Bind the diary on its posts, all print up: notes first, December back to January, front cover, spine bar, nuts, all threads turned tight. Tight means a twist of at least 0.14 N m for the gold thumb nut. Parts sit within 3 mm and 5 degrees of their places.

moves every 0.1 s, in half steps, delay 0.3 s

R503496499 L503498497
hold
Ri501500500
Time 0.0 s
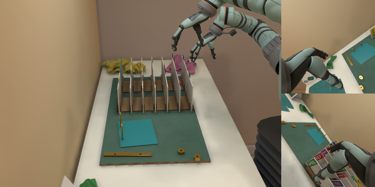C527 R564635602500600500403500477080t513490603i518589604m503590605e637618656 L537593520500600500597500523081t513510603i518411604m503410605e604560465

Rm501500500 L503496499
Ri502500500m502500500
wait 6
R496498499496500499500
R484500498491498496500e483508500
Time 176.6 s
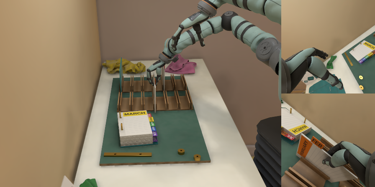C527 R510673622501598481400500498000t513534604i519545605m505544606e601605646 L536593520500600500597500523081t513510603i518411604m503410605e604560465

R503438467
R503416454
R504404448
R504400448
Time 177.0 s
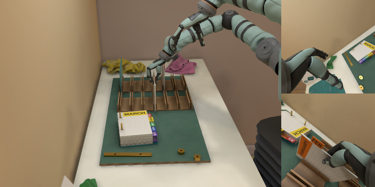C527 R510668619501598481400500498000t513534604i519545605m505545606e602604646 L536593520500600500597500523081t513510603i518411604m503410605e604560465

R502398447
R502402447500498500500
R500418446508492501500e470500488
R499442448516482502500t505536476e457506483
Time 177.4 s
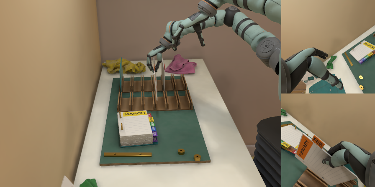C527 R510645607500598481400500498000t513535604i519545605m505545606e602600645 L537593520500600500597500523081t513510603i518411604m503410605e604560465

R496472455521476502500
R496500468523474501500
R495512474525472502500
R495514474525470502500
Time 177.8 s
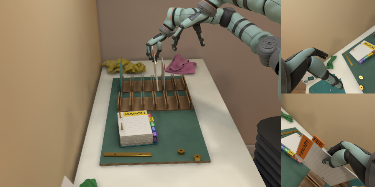C527 R510633598501599489401500489000t513535604i519545605m505545606e597600643 L537593520500600500597500523081t513510603i518411604m503410605e604560465

R495512474525472502500
R496512473525472502500
R498514473527472502500
R498514473526472504500
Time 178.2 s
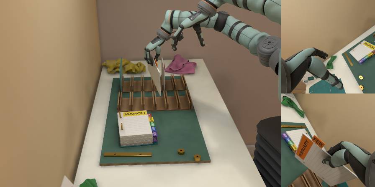C527 R508636593500600508405503468000t513535604i519545605m505545606e590603640 L537593520500600500597500523081t513510603i518411604m503410605e604560466

R497514475525472503500
R497514475525472502500
R497514475525472502500t504536477m498479486
R497514475525472502500
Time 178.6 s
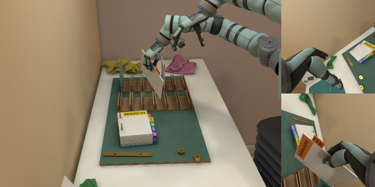C527 R507639588494596528414509450000t513535604i519545605m505545606e583606637 L537593520500600500597500523081t513510603i518411604m503410605e604560465

R497514475527472502500
R499514476527472502500
R499512476525472502500
R498514478525472502500
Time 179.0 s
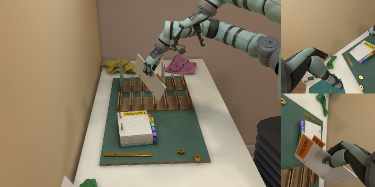C527 R505643583485589544426520435000t513535604i519545605m505545606e578609633 L537593520500600500597500523081t513510603i518411604m503410605e604560465

R500516478525472502500
R500514478525472502500
R498514478527472502500
R498514478526472504500
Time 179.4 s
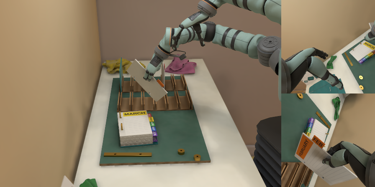C527 R504647579473578556441533426000t513535604i519545605m505545606e573612629 L537593520500600500597500523081t513510603i518411604m503410605e605560466

R500514478525472503500
R499514480525472502500
R499516482525472502500
R501516481525472502500
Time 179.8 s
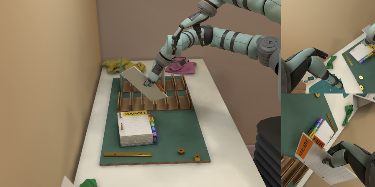C527 R502651574459566563457547423000t513535604i519545605m505545606e570615625 L537593520500600500597500523081t513510603i518411604m503410605e605560466

R501514481527472502500
R499514480527472502500
R499514482525472502500
R500514485525472502500
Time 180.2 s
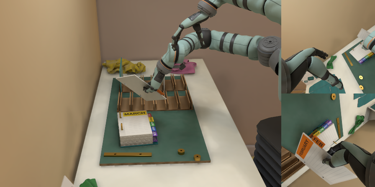C527 R501654571444553564473561426000t513535604i519545605m505545606e567618622 L537593520500600500597500523081t513510603i518411604m503410605e605560466

R502516486525472502500
R500516485525472502500
R500514485526472504500
R500514485526472504500
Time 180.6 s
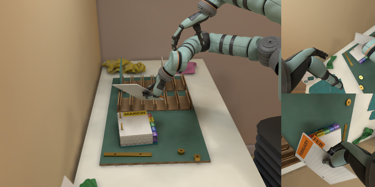C527 R500658567430539560487575435000t513535604i519545605m505545606e565621619 L537593520500600500597500523081t513510603i518411604m503410605e605560466

R502514486525472502500t503536477
R501514487525472502500
R500514489525472502500
R500514489527472502500
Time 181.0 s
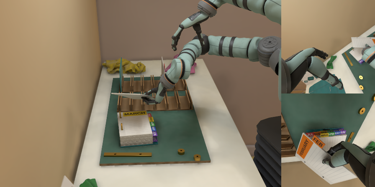C527 R499662564417527550498586450000t513535604i519545605m505545606e564623617 L537593520500600500597500523081t513510603i518411604m503410605e605560466

R500514489527472502500
R500514489525472502500
R502514490525472502500
R501512492525472502500
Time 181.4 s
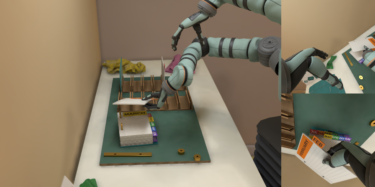C527 R498665561408517535505595468000t512535604i519545605m505545606e564625617 L537593520500600500597500523081t513510603i518411604m503410605e605560466

R500512494525474502500
R500512494523476503500
R502508494516482502500
R501502496508488501500
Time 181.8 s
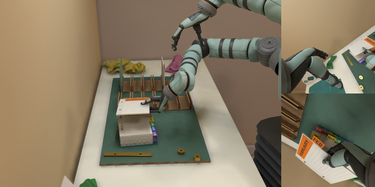C527 R497669559402511518509599489000t512535604i519545605m505545606e564627617 L537593520500600500597500523081t513510603i518411604m503410605e605560466

R501498496504494500500
hold
hold
hold
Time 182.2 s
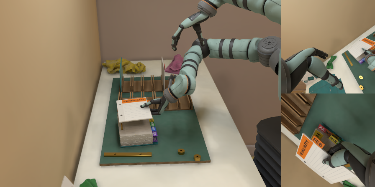C527 R497671558401509506509600501000t512535604i519545605m505545606e564628617 L537593520500600500597500523081t513510603i518411604m503410605e605560466

R503502499501500496500
R503510497503502493500
R503514497504502491500
R503516497504500489500
R503512497504500491500
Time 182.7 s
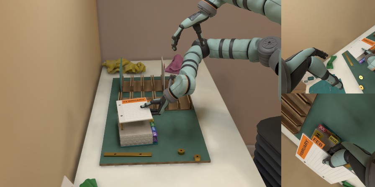C527 R497672558401510506510599501000t512535604i519545605m505545606e564628617 L537593520500600500597500523081t513510603i518411604m503410605e605560466

R501510498
R501508498
R501508498
R501504498500500496500
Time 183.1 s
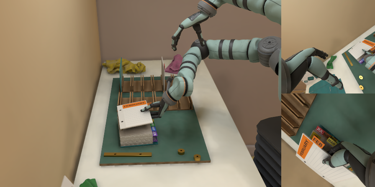C527 R497676557402517507518598504000t512535604i519545605m505545606e563629614 L536593520500600500597500523081t513510603i518411604m503410605e605560466

R501502498501500492500
R501500498502500490500t503535478
R501498498502500490500
hold
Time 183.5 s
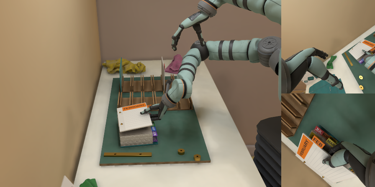C527 R497678557402519507519598504000t512535604i519545605m505545606e563629614 L537593520500600500597500523081t513510603i518411604m503410605e605560466

hold
hold
R503494499501500498500t500520491i498491496m499488494
Rt501500500i500499500m500499500
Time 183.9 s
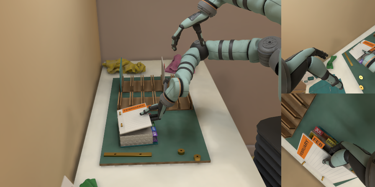C527 R496679557404525508526597505000t512535604i519545605m505545606e562629613 L537593520500600500597500523081t513510603i518411604m503410605e605560466

R503494499499500497500t500499500i500501500m499501500
R503494499500500496500t500499500i500502500m499502500
Rt500499499i500502499m500502499
R504494500501500496500t500499499i500503499m500502499
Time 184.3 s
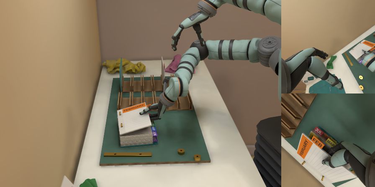C527 R496679557404526508527596506001t513532605i519546605m507545606e562628613 L537593520500600500597500523081t513510603i518411604m503410605e605560466

R519494501t500492499i500508500m500509499
R535494503t500488500i500512500m499512499
R553494506i500509501m500509500
R566490507500502500500t500494500
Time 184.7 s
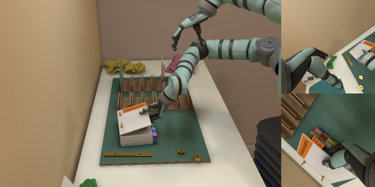C527 R497678557405529508530595506005t513531604i519549605m506548606e562628613 L536593520500600500597500523081t513510603i518411604m503410605e605560466

R568484514496508500500t500498500m500501500
R558478521490514503500i501499500
R536472529484522502500
R516466535480528503500
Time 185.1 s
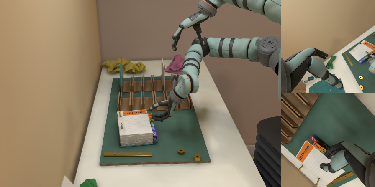C527 R509677559405529509530595505026t513520604i519559606m506559605e564626617 L537593520500600500597500523081t513510603i518411604m503410605e605560466

R507462537479530504500
R505462536479530504500
R504462538478530506500
R504462538476532506500
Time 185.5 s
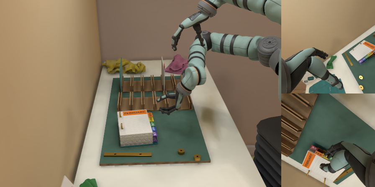C527 R515671567407529521527595488026t513520604i520559605m505559605e569622624 L537593520500600500597500523081t513510603i518411604m503410605e604560466

R506464539477532504500
R505468541479530504500
R505472541479530504500
R504472543479530504500
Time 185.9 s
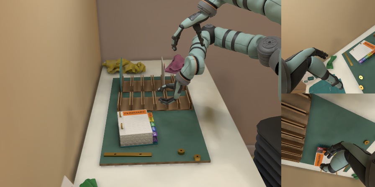C527 R516664576413531537518592465026t513520604i520558605m505559605e574616630 L537593520500600500597500523081t513510603i518411604m503410605e604560466

R504476545479530504500
R504480545478530506500
R505482545478532506500
R507484548477532504500
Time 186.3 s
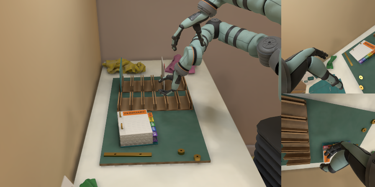C527 R517658587423537552504584446026t513520604i520558605m505559605e583610637 L537593520500600500597500523081t513510603i518411604m503410605e604560466

R504488549477530504500
R504490549479530504500
R505492552479530504500
R505492552479530504500
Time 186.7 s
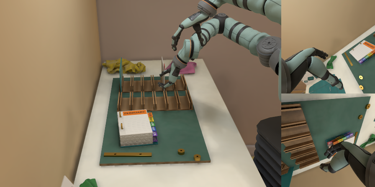C527 R517656597434544561488574434026t513520604i520558605m505559605e589606641 L537593520500600500597500523081t513510603i518411604m503410605e604560465

R505492552478530506500
R505492552478530506500
R505492552477530504500
R506492550477530504500
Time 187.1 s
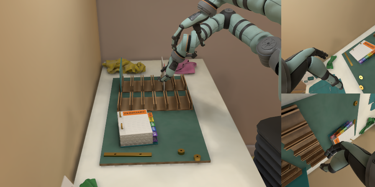C527 R518655609447553567470562428026t513520604i520558605m505559605e598602644 L537593520500600500597500523081t513510603i518411604m503410605e604560465

R505492552479530504500
R504492553479530504500
R504490553479530504500
R505490552479530504500
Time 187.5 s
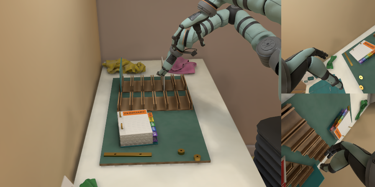C527 R519655621461563567451548427026t513520604i520558605m505559605e605597646 L537593520500600500597500523081t513510603i518411604m503410605e604560465

R506492554478530506500
R506492554478530506500
R506492554477530504500
R505492552477530504500
